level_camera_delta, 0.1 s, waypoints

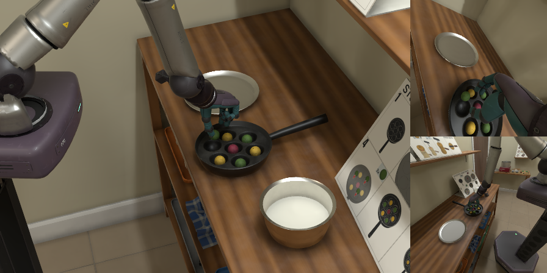R -44 1040 1352, 0 100 0, 61 0 80, 38, tips 15 20 124, 24 74 125, 6 74 125, -10 40 66, -21 39 59. Camera 1120, -5 62 78, 100 7 0

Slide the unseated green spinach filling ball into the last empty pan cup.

R488510518500487500501t500499500i500500501m500500500r500500500l500500500
